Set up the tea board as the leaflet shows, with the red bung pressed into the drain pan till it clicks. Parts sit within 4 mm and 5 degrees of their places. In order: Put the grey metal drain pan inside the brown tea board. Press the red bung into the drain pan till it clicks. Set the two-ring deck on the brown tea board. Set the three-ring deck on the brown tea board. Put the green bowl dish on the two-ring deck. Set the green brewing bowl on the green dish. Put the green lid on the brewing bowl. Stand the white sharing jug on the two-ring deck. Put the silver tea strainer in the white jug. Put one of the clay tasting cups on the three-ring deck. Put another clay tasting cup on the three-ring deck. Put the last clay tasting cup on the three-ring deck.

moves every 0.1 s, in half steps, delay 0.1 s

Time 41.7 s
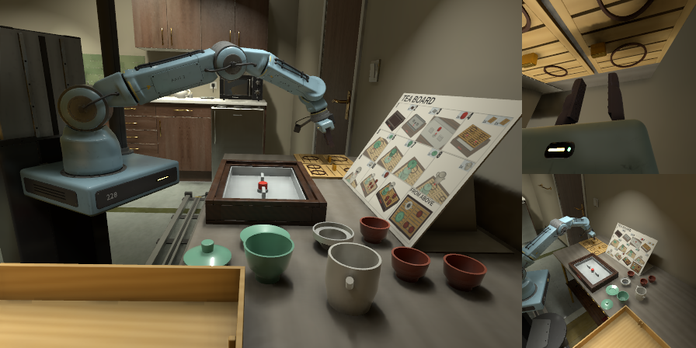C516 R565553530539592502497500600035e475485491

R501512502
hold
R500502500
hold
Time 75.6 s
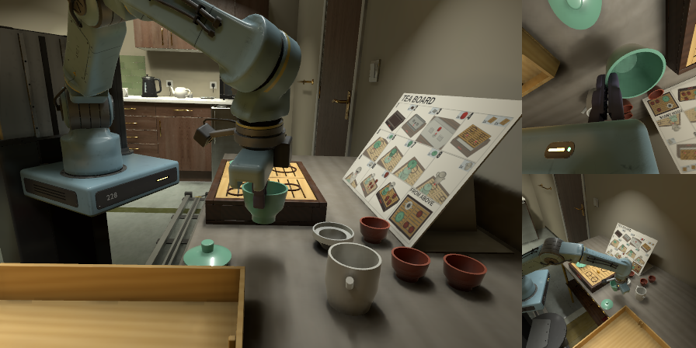C516 R502544360504598519521481596003e435464390

R486484602
R486486602
R487486604
R489486603
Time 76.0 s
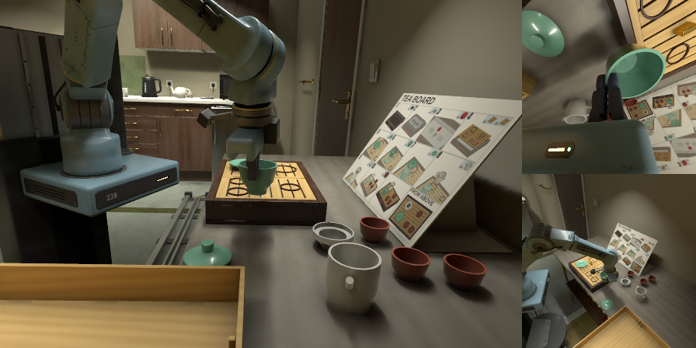C516 R498540383504598519521481596003e430451400

R489486603
R487486604
R487486604
R487486601
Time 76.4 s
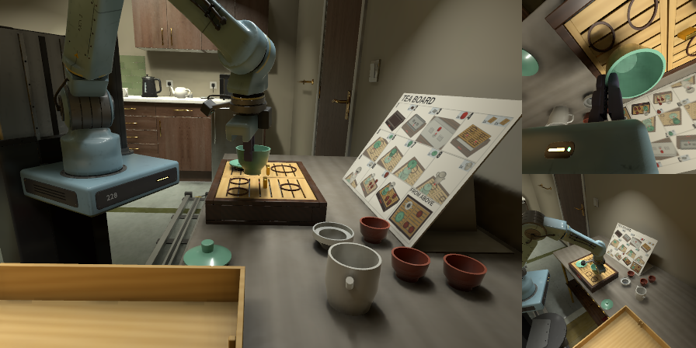C516 R495537406504598519521481596003e428441411

R487488601
R488490598
R488492593
R490496581e496484531
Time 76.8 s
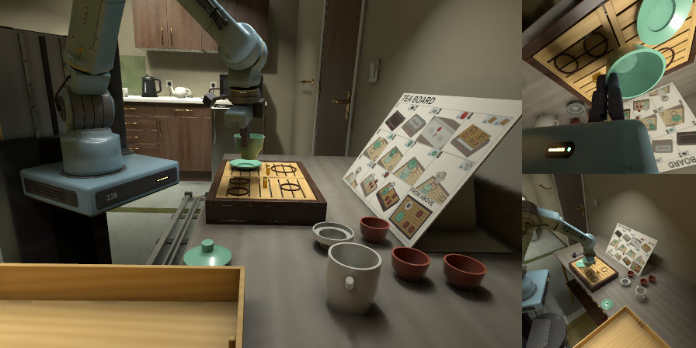C516 R492535428503598519521481596003e426434422

R490500571
R493506556
R495512542
R497516522
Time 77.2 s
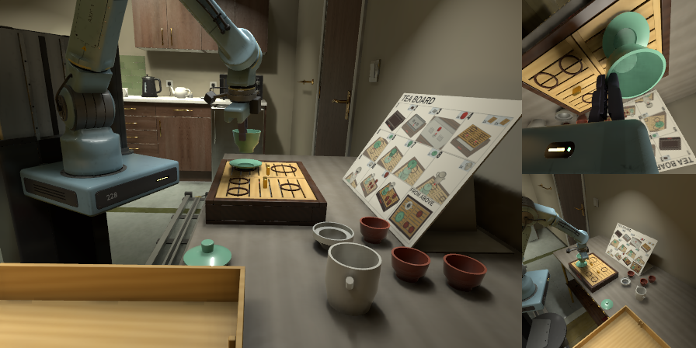C516 R490535444503598519521481596003e426432429

R499516508
R500510500
R500504500
hold
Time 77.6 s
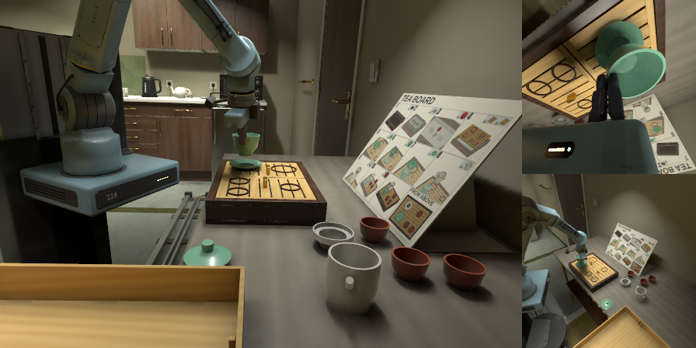C516 R489538447503598519521481596003e428433429

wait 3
R500500500
hold
hold
R498510501
R500520503
R500526503
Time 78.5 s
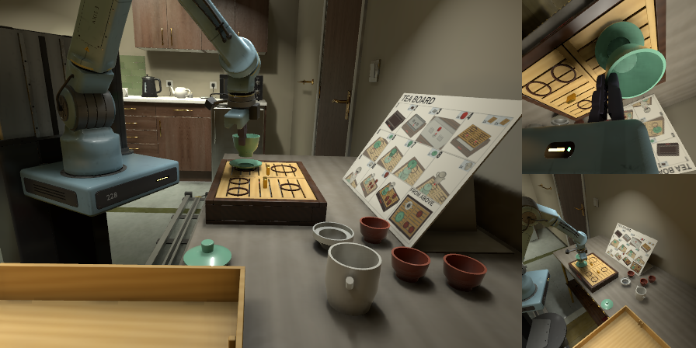C516 R489539447503598519521481596003e429433429

R500526503
R500522500500500497500
R502516499
R500512500500500500500
